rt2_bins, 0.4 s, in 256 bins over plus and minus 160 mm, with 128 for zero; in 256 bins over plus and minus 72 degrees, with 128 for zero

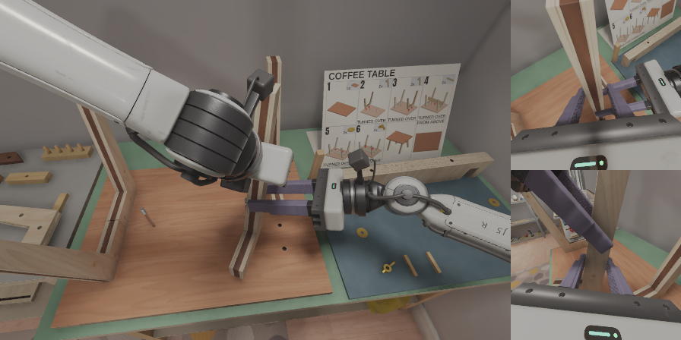R 423 -8 185, 22 92 -33, 92 -31 -25, 47. L 442 -11 247, 54 -19 -82, -33 -94 1, 52. Base. Head 0 50. Camera 148 0 596, 65 0 -76, 0 -100 0

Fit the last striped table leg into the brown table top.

0 128 128 128 128 128 128 181 130 127 125 128 127 128 255 128 128 128 128 128
